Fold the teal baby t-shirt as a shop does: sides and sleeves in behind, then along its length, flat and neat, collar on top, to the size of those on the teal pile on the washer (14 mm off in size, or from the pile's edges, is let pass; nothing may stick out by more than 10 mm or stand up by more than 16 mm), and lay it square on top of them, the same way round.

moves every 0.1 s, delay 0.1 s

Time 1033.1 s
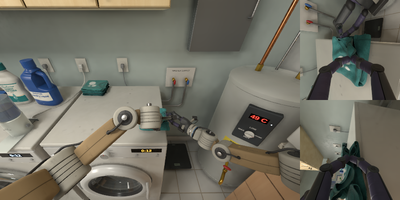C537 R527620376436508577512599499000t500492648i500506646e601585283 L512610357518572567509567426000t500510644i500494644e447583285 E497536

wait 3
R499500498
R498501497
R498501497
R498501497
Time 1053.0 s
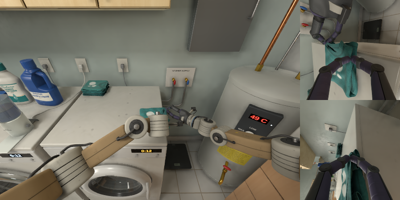C537 R529619386435517574525597499000t500492647i500507648e597579289 L519618355518572567509567426000t500510644i500494644e450583285 E497536

hold
hold
R499500498
R499501497
R498502497
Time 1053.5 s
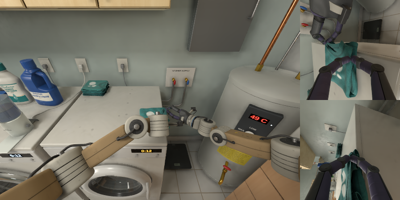C537 R529619386435517574525597499000t500492647i500507648e597580289 L519618356518572567509567426000t500510644i500494644e450583285 E497536

R498501497t500522488i500469482 Lt500485492
R499500498t500515491i500477487 L499498497t500490495i500515493
R500498499t500502496i500495495 L498497496t500500499i500501499
R501497500t500493499i500507499 L498496496t500506501i500491502
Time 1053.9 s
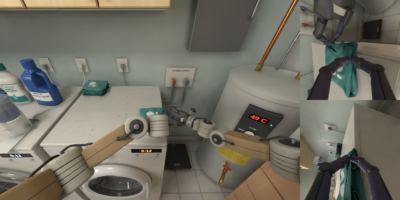C537 R529620386435517574525597499000t500492647i500507648e596580289 L519618355518572567509567426000t500510644i500494644e450583285 E497536

R503497499t500496500i500505500 L499496496t500508502i500489503
R507497498t500492501i500510501 L499495494t500507502i500489503
R509497497 L499494492i500495501
R510494497t500497500i500504500 L498492489
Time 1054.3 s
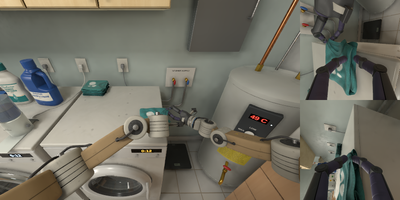C537 R531620386435517574525597499014t500484646i500514647e598580288 L518616353518572567509567426018t500518646i500483647e449584284 E497536

R510492496500500499500 L498491488500499499500
R506491496500498495500 L496491489499495495500
R501490496500496490500 L494491490499491490500
R498489497500495488500 L492492492498490488500
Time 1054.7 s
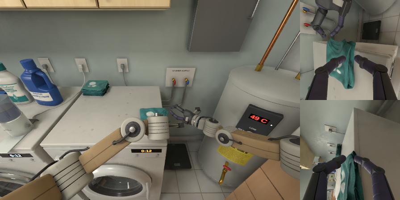C537 R534618385435519573527596499018t500483646i500517647e602577288 L518614350518572567513566426019t500518646i500483647e449587283 E497536

R498489497499495488500 L492493493498490488500
R498489498499495487500 L492493493499489487500
R498489498500495487500 L492493493499489487500
R498489498500495488500 L492493494499489488500
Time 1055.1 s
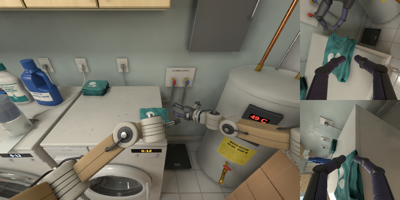C537 R534615384434531569544590501018t500483646i500517647e605568291 L515611347521570568535560428019t500518646i500483647e446591280 E497536

R498490498499494487500 L491494495499489488500
R497490499499495487500 L492495496499490488500
R495490500499495487500 L491495497499491489500t500499500
R493489500499495487500 L491494497499491489500
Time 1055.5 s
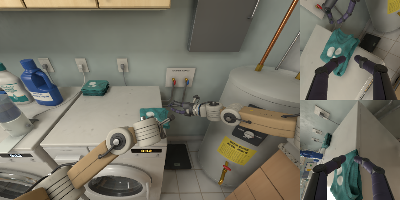C537 R533611384436544563560579505018t500483646i500517647e604557294 L511609345523567570558549434019t500518646i500483647e442595277 E497536

R492490500499495486500 L491494497499491489500
R491490500500495486500 L490495497499491490500
R489489501500494486500 L490495497499491489500i500501500
R487490501499494487500 L490495497499491489500
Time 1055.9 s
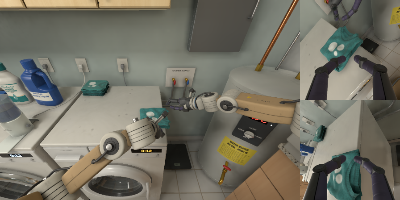C537 R531609384441555559572568509018t500483646i500517647e600551297 L508607345524566572571539441018t500517646i500483647e439597276 E497536

R485490501499495487500 L490495497498491489500
R484490501500495486500 L490496498498491489500
R484490502500495486500t500501500i500499500 L489496498499491490500
R483491502499495486500 L489496499499491490500
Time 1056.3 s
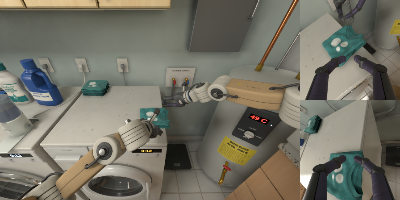C537 R525605385449567553584552516018t500483646i500517647e587541302 L504606344525564573584523451017t500517646i500483647e435599274 E497536

R481491502499496487500 L489496499499491489500
R481491502500496487500 L489497500499491489500
R481491501500496487500 L489497500499491490500
R487493500500497491500
